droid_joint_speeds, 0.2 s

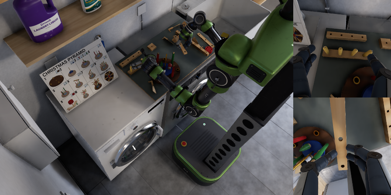R joints -11 9 115 34 -97 132, 509 -77 1014, 4 1 -100, -33 -94 -2, 19, tips 0 -19 145, 12 17 146, -12 16 146. L joints 6 3 104 47 -73 67, 634 194 974, 71 0 -71, 0 -100 0, 120, tips 0 69 146, 12 -68 147, -12 -68 146. Torso joints 699. Base. Camera -123 863 2198, 37 -36 -86, -68 -73 1

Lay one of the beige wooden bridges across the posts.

[-0.48, 0.37, -0.04, 0.03, -0.33, 0.24, 0.97, 0.000, -0.007, 0.003, 0.000, 0.000, 0.000, 0.000, 0.000, 0.000, 0.00, 0.00, 0.00, 0.00, 0.00, 0.00, 0.05, 0.000, 0.000, 0.000, 0.000, 0.000, 0.000, 0.000, 0.000, 0.000, 0.000, 0.000, 0.000, 0.00]
